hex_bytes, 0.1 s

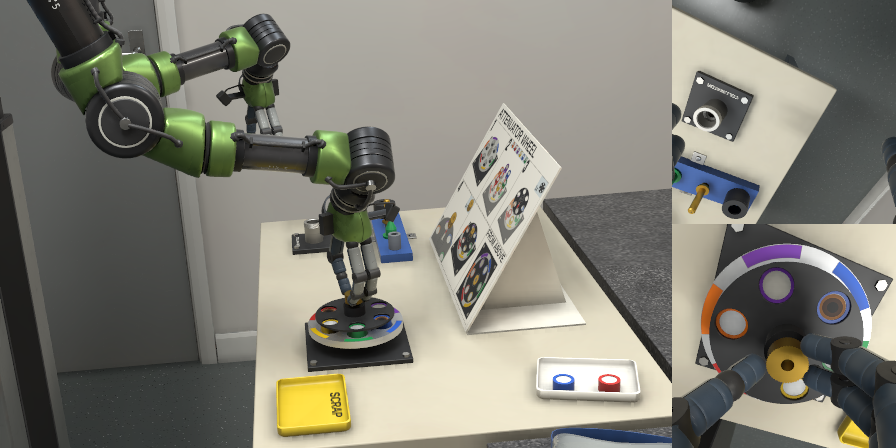R -19 650 1486, 0 100 -1, 49 -1 -87, 23, tips 0 -21 145, 12 19 147, -12 19 147. L -183 557 2004, 0 100 0, -40 0 92, 126, tips 0 75 145, 12 -74 147, -12 -74 147. Base. Camera 743, -2 34 94, 100 7 0

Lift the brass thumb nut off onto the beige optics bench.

7FB8007FC7FA80B552F3980083F7E78007D57F18007D37EF800800800800800800000800800800800800800800800800800800800
